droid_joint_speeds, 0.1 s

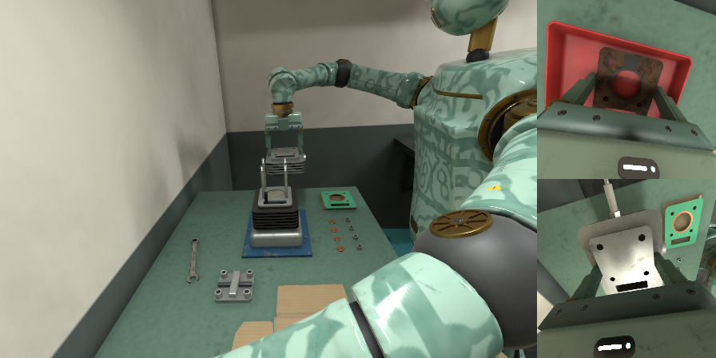R joints 117 39 -102 97 -110 105 -75, 513 -187 191, -1 1 -100, -99 -15 1, 88. L joints 92 58 -109 43 -86 58 -24, 593 606 19, 34 6 -94, 16 -99 0, 99. Torso joints 281. Base. Camera 380 678 458, 20 -90 -38, -98 -19 -6

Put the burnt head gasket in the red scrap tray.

[-0.35, 0.07, -0.11, -0.15, -0.13, -0.35, -0.05, 0.30, 0.00, 0.00, 0.00, 0.00, 0.00, 0.00, 0.00, 0.14, 0.000, 0.000, 0.000, 0.00]
